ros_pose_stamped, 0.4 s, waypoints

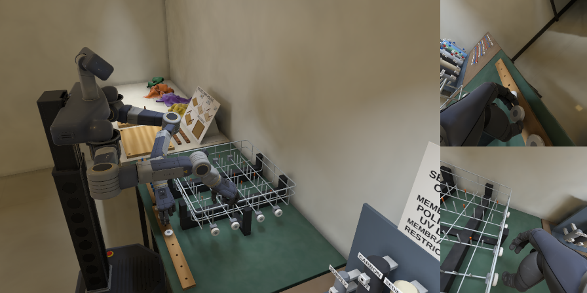R 502 -412 222, -9 22 -97, 99 -9 -12, 46, tips 15 17 124, 24 77 126, 6 77 125, -10 40 66, -21 39 60. L 276 -266 54, 6 0 -100, -10 100 0, 29, tips 15 -25 124, 23 -69 125, 6 -68 125, -10 -40 63, -21 -39 57. Base. Camera 264 -1349 986, 21 85 -48, 97 -23 0
right_pose: {position: {x: 0.5020, y: -0.4121, z: 0.2219}, orientation: {x: -0.739, y: -0.663, z: -0.040, w: 0.114}}
right_gripper: {position: 0.0457}
right_thumb: {thumb_x: 0.0153, thumb_y: 0.0165, thumb_z: 0.1242}
right_index: {index_x: 0.0240, index_y: 0.0769, index_z: 0.1258}
right_middle: {middle_x: 0.0064, middle_y: 0.0775, middle_z: 0.1253}
right_ring: {ring_x: -0.0096, ring_y: 0.0403, ring_z: 0.0659}
right_little: {little_x: -0.0214, little_y: 0.0390, little_z: 0.0596}
left_pose: {position: {x: 0.2756, y: -0.2660, z: 0.0538}, orientation: {x: -0.049, y: 0.998, z: 0.000, w: 0.030}}
left_gripper: {position: 0.0286}
left_thumb: {thumb_x: 0.0150, thumb_y: -0.0251, thumb_z: 0.1243}
left_index: {index_x: 0.0234, index_y: -0.0692, index_z: 0.1253}
left_middle: {middle_x: 0.0060, middle_y: -0.0683, middle_z: 0.1252}
left_ring: {ring_x: -0.0099, ring_y: -0.0403, ring_z: 0.0629}
left_little: {little_x: -0.0210, little_y: -0.0394, little_z: 0.0566}
base: {forward: 0.0000, left: 0.0000, turn_left: 0.000}

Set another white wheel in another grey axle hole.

right_pose: {position: {x: 0.5019, y: -0.4113, z: 0.2218}, orientation: {x: -0.739, y: -0.663, z: -0.040, w: 0.114}}
right_gripper: {position: 0.0458}
right_thumb: {thumb_x: 0.0154, thumb_y: 0.0160, thumb_z: 0.1242}
right_index: {index_x: 0.0238, index_y: 0.0771, index_z: 0.1253}
right_middle: {middle_x: 0.0064, middle_y: 0.0779, middle_z: 0.1266}
right_ring: {ring_x: -0.0097, ring_y: 0.0402, ring_z: 0.0654}
right_little: {little_x: -0.0212, little_y: 0.0390, little_z: 0.0597}
left_pose: {position: {x: 0.2706, y: -0.2442, z: 0.1438}, orientation: {x: -0.154, y: 0.985, z: -0.015, w: -0.076}}
left_gripper: {position: 0.0139}
left_thumb: {thumb_x: 0.0159, thumb_y: -0.0373, thumb_z: 0.1214}
left_index: {index_x: 0.0230, index_y: -0.0629, index_z: 0.1242}
left_middle: {middle_x: 0.0060, middle_y: -0.0630, middle_z: 0.1235}
left_ring: {ring_x: -0.0099, ring_y: -0.0403, ring_z: 0.0590}
left_little: {little_x: -0.0209, little_y: -0.0399, little_z: 0.0538}
